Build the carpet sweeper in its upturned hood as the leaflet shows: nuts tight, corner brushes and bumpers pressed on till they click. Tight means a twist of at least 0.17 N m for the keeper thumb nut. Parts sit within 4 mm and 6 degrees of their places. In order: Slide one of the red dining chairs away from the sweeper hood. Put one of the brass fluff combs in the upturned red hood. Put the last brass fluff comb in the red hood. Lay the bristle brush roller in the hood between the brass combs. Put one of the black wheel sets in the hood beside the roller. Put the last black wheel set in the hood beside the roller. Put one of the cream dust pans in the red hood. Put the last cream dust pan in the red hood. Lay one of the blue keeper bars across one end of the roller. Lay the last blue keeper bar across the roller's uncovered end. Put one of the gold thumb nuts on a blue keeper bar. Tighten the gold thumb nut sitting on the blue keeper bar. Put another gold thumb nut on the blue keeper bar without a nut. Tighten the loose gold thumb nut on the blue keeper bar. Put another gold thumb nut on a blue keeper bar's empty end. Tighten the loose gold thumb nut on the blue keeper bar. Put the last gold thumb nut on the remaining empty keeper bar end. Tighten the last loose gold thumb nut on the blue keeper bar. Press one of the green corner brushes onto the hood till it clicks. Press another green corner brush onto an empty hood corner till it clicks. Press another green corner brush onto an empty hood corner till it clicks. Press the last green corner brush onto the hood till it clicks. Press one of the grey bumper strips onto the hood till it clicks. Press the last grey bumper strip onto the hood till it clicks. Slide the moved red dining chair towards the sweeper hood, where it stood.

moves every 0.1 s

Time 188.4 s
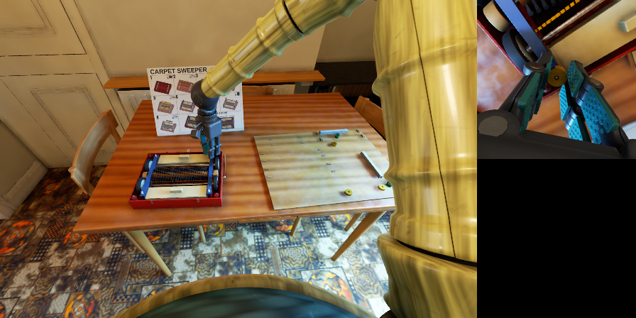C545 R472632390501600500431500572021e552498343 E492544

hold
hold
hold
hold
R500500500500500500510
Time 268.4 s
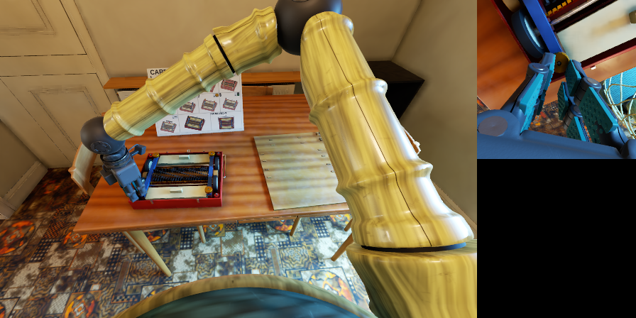C545 R416632339496600505576506435016e526521354 E492544

R496504502491500490500e486519506
R505503510491500491500
R514502518
R520503522499500500500
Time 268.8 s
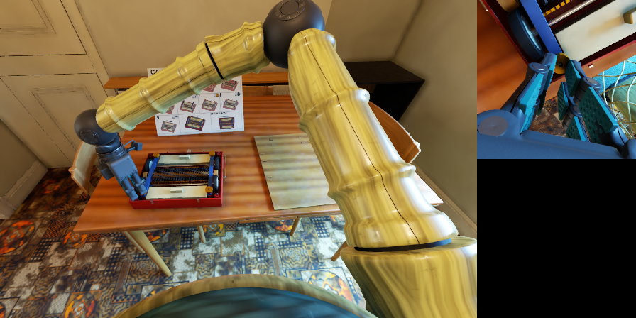C545 R418632342508599494576490435016e524527356 E492544

R519503519504500505500
R513504511508500508500
R504502501509500509500e515488497
R496501492509500509500e506488495
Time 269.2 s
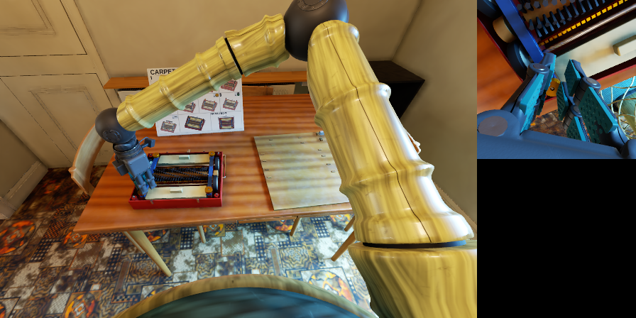C545 R422632347497600502576504435016e533523357 E492544

R491502488506500506500e496490494
R489502488
R492500494496500496500
R496498500492500492513
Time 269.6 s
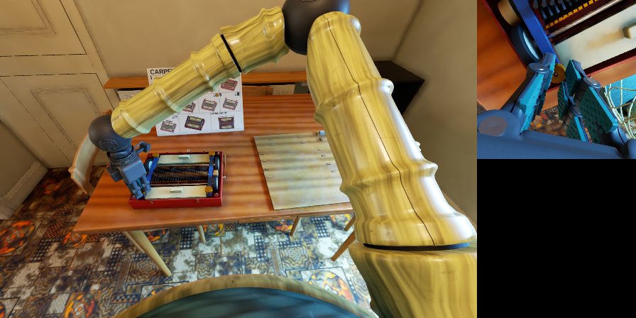C545 R419631342495600505576507435016e530521355 E492544

R498497501494500494500
hold
hold
R500501501
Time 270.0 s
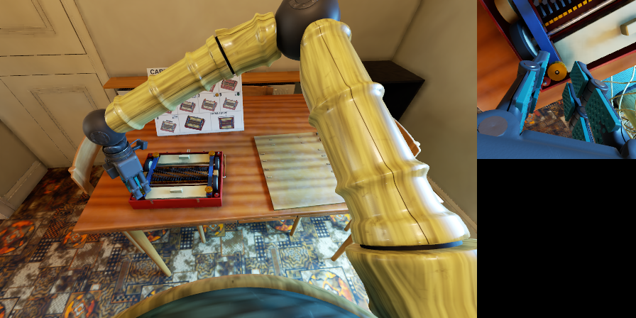C545 R419631342500600500576500435029e528523355 E492544

R500505501
R500507500
hold
hold
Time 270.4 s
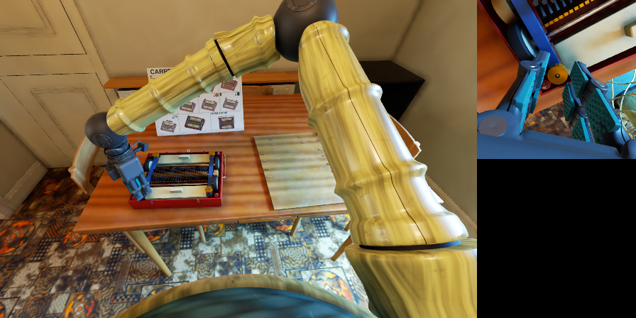C545 R419633342500600500576500435029e528524356 E492544

R500500500500500500471
hold
hold
hold
